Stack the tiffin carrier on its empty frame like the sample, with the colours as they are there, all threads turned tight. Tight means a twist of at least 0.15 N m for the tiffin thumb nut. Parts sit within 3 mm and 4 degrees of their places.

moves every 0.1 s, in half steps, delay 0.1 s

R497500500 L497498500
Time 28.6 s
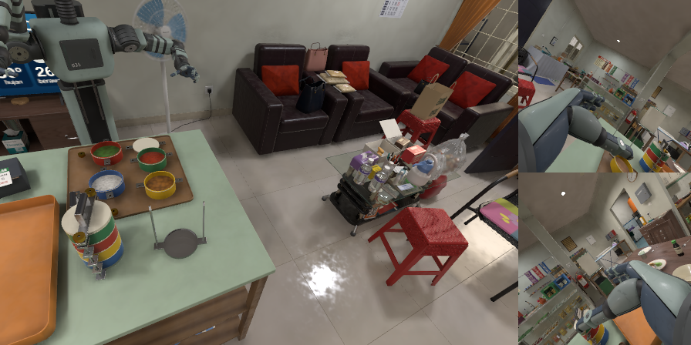C541 R327600427589501454454495411081t513490603i518589604m503590605r489590602e294548516 L431626531478499403404517522080t513510603i518411604m503411605r489410602e395639649

L510502507511498497500
L531508517527496496500
R496498501 L549512525542494495500
L559512529552492493500
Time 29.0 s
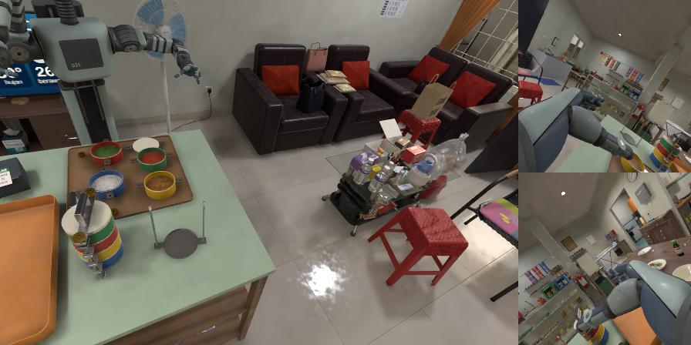C541 R327600427589501454454495411081t513490603i518589604m503590605r489590602e294549516 L436628533480513403404516522080t513510603i518411604m503411605r489410602e394638650

L565514532557492492500
L563516530558490494500
L559514529558490494500
L558514527558492494500
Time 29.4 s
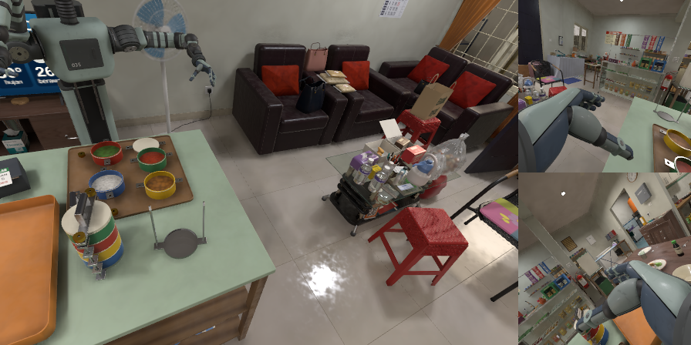C541 R327600427589501454454495411081t513490603i518589604m503590605r489590602e294548517 L451633541488553416403512522080t513510603i518411604m503411605r489410602e400628647

L559516526559492492500
L559516526559490492500
L561516525557490492500
L561518525557492492500
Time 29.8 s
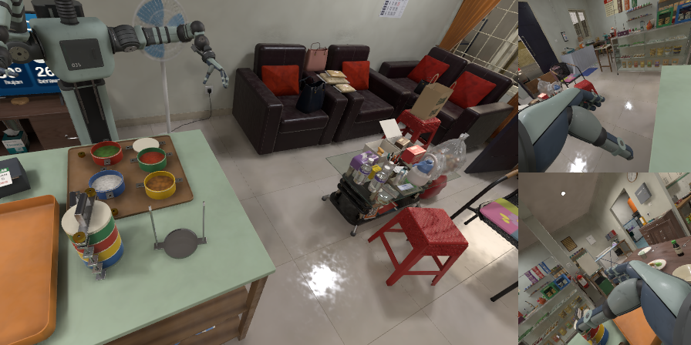C541 R327600427589501454454495411081t513490603i518589604m503590605r489590602e294548517 L468638548497587451402507519080t513510603i518411604m503411605r489410602e412610633

L562520526557492492500
L562520526557490492500
L552518522548492492500
L538514516534494495500
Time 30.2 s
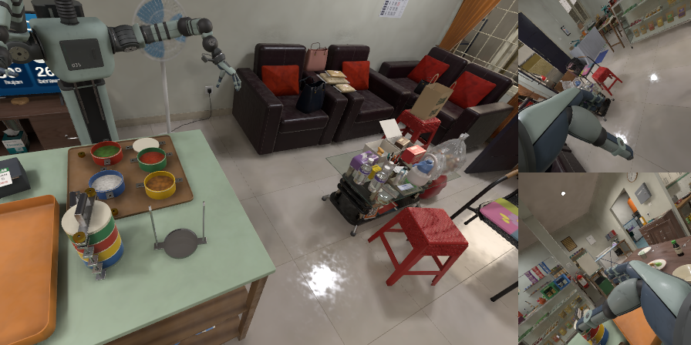C541 R327600427589501454454495411081t513490603i518589604m503590605r489590602e294548517 L480643554503599487401506516080t513510603i518411604m503411605r489410602e416601621

L521506510520496497500
L506500506
L497498503
hold
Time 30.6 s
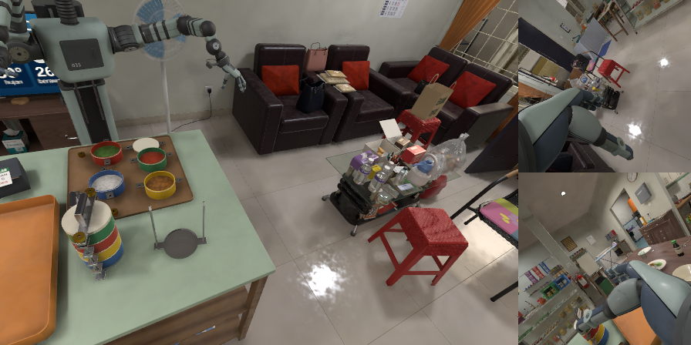C541 R327600427589501454454495411081t513490603i518589604m503590605r489590602e293548517 L485644557505600499401505515080t513510603i518411604m503411605r489410602e418597613

hold
hold
hold
L496498499
L494496500
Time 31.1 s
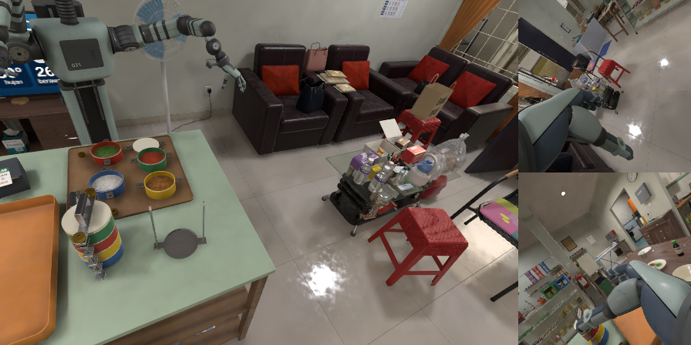C541 R327600427589501454454495411081t513490603i518589604m503590605r489590602e294548517 L485644557505600499401505515080t513510603i518411604m503411605r489410602e418597613

hold
hold
L497498500
R496500499
R499504493501500504500
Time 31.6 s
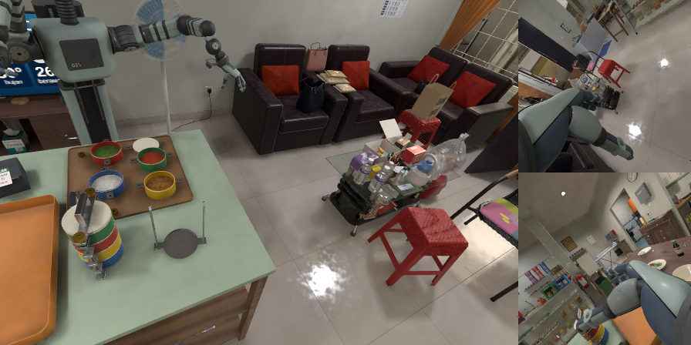C541 R327600427589501454454495411081t513490603i518589604m503590605r489590602e294548517 L485644557505600499401505515080t513510603i518411604m503411605r489410602e418597613

R503508486500500511500e499502487
R506514477500502520500e496502482
R506520469503502528500e493500476
R507524462504500535500e492502469
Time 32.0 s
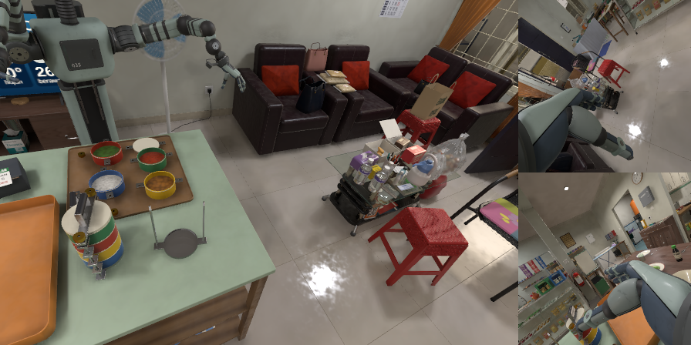C541 R329603423588511454454491411081t513490603i518589604m503590605r489590602e293549514 L484644557505600499401505515080t513510603i518411604m503411605r489410602e418597613

R509528455504498541500e488504462
R506534449504498547500e485506456
R503538446505496551500e484508452
R499540445508492557500e482510447
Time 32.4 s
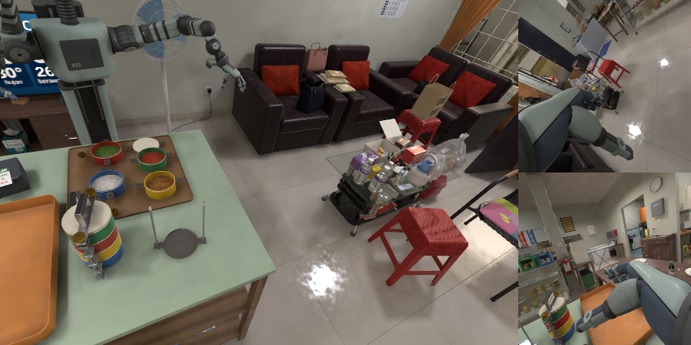C541 R331612411578545456462478410081t513490603i518589604m503590605r489590602e288550503 L485644557505600499401505515080t513510603i518411604m503411605r489410602e418597613

R492542443508490559500e479514445
R485544445509486561500e477518442
R477544447512482561500e474522442
R468542450515478561500e474524442
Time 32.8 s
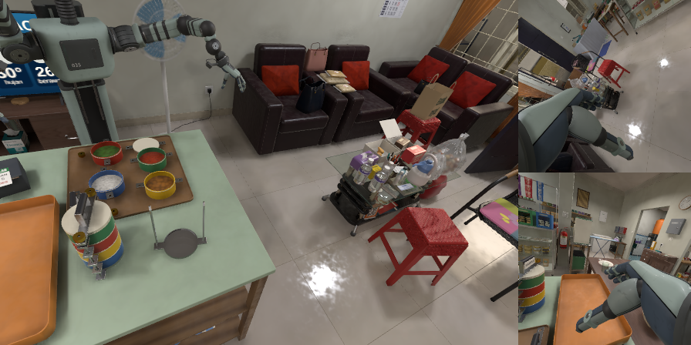C541 R328623399552579468485472405081t513490603i518589604m503590605r489590602e283553491 L485644557505600499401505515080t513510603i518411604m503411605r489410602e418597613

R458540454518476558500e472528443
R451538461519472554500e471532445
R442536467521468550500e471534447
R439534472522466543500e471536450
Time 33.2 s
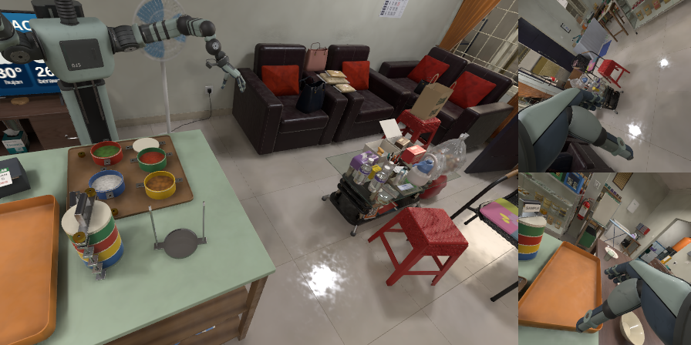C541 R318632391523596486511483402081t513490603i518589604m503590605r489590602e277558482 L484644557505600499401505515080t513510603i518411604m503411605r489410602e418597613

R438530480522464537500e471536453
R435524485522464531500e472536457
R435520491521464524500e474536464
R439518495520466517500e478536469
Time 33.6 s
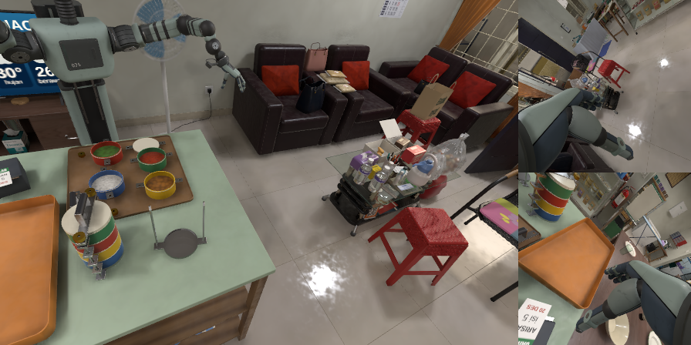C541 R304638387498600506538506408081t513490603i518589604m503590605r489590602e270565472 L484644556505600499401505515080t513510603i518411604m503411605r489410602e418597613

R443514499518470513500e479532473
R450510501515474510500e482530476
R458508502511478506500e485526481
R465506504508482503500e489520486
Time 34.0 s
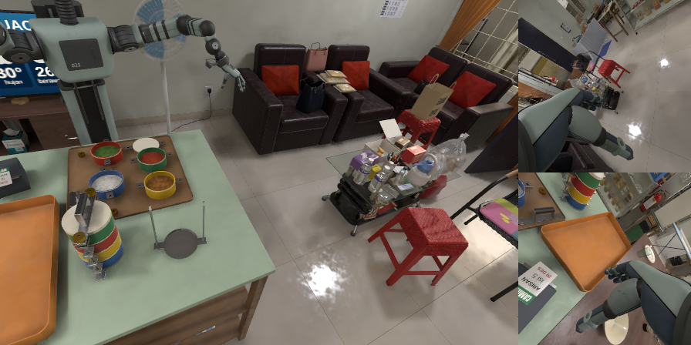C541 R292641386486598517556522420081t513490603i518589604m503590605r489590602e265572466 L484644556505600499401505515080t513510603i518411604m503411605r489410602e418597613

R475502503507486501500e494516489
R486500503504492501500e499512490
R494500503
R497500503
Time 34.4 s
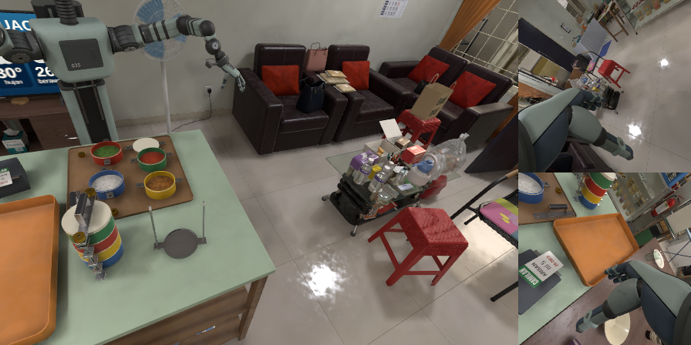C541 R287642387483597520563526427081t513490603i518589604m503590605r489590602e262575464 L484644556505600499401505515080t513510603i518411604m503411605r489410602e418597613

R497500503500500500500
R499498501
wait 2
Ri501500500r500489501
Rm501500500r500467495
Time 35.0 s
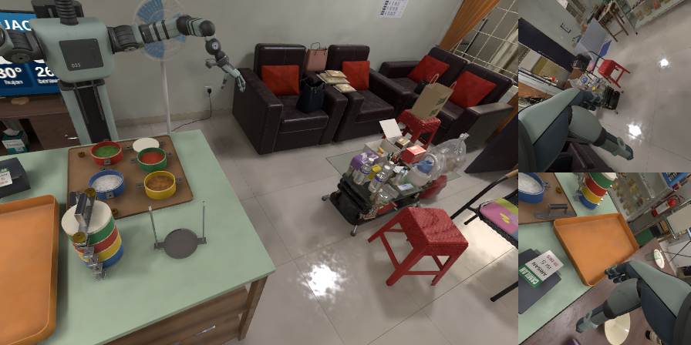C541 R287642387483597520563526427081t513490603i518589604m503590605r489587603e262575464 L484644556505600499401505515080t513510603i518411604m503411605r489410602e418597613

Ri502500500m502500500r501449473
Rr502457459
Rr502479461
hold
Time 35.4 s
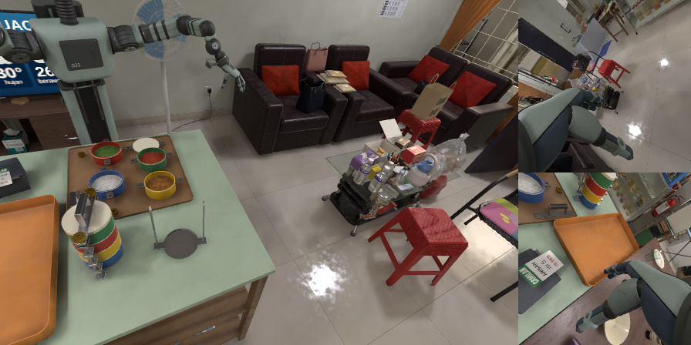C541 R287642387483597520563526427081t513490603i520589604m505590605r491535570e262575464 L484644556505600499401505515080t513510603i518411604m503411605r489410602e418597613

Rr500501492
Rr500500497
B501503500
Rr500500499 B503509500
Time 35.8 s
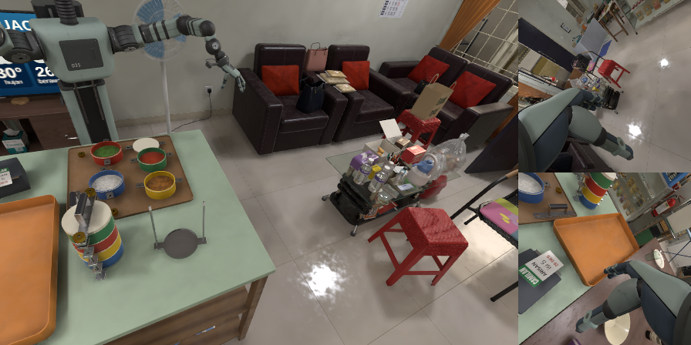C541 R287642387483597520563526427081t513489603i520589604m505590605r492534556e262575464 L484644556505600499401505515080t513510603i518411604m503411605r489410602e418597613

B506517500
B509526500
B512534500
B514540500
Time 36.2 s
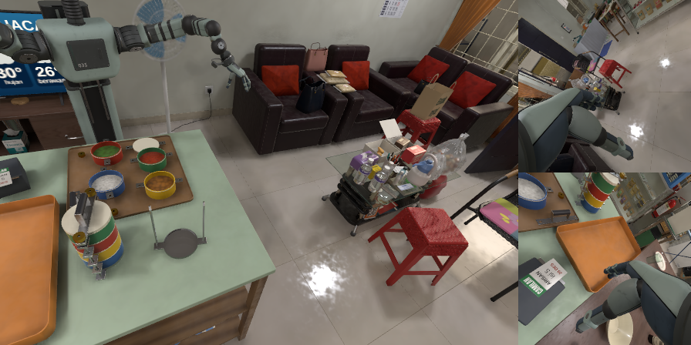C541 R295642390483597520563526427081t513489603i520589604m505590605r492534555e269575467 L493644560506600499401506515080t513510603i518411604m503411605r489410602e425597616

B516546500
B518552500
B520556500
B521559500
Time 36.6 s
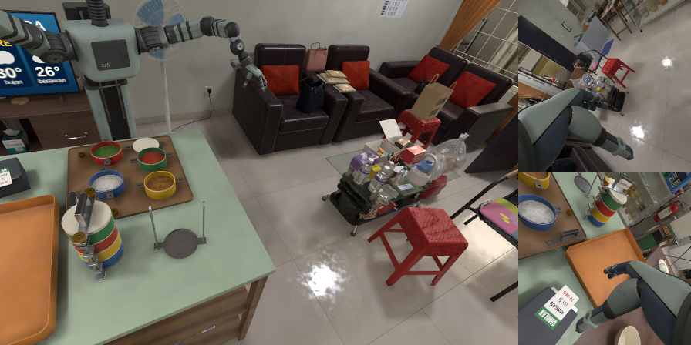C541 R320642400483597520563526427081t513489603i520589604m505590605r492534555e295575478 L517644570505600499401505515080t513510603i518411604m503411605r489410602e451597626

B522562500
B522564500
B522564500
B522563500
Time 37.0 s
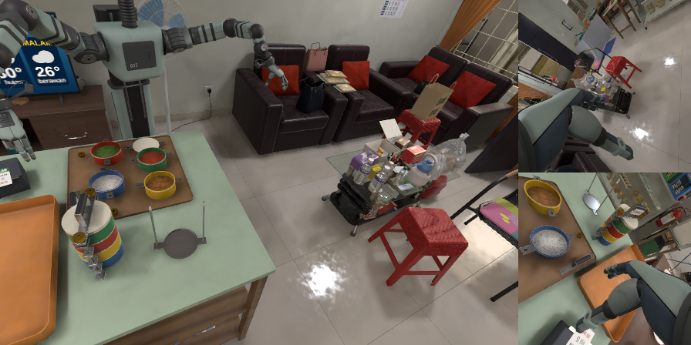C541 R344642410483597520563526427081t513489603i520589604m505590605r492534555e316575486 L542644580505600499401505515080t513510603i518411604m503411605r489410602e472597635

B521562500
B520559500
B519555500
B518551500
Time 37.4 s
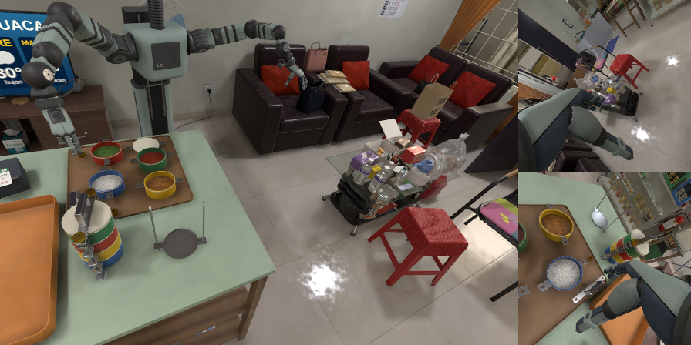C541 R371642421483597520563526427081t513489603i520589604m505590605r492534555e343575497 L569644591505600499401505515080t513510603i518411604m503411605r489410602e499597646

B516545500
B514538500
B511531500
B508524500
